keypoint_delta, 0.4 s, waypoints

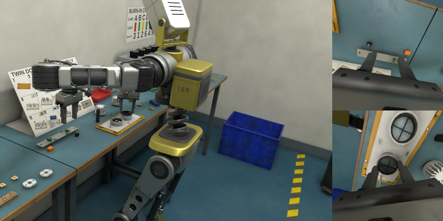R -122 659 1509, 0 100 0, -99 0 -17, 50. L -335 591 1208, -1 100 0, -43 0 -90, 54. Base. Camera 713, 5 38 92, 99 -13 0

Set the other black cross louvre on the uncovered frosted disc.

R500506500490500498510499502 L500500500 B500500500
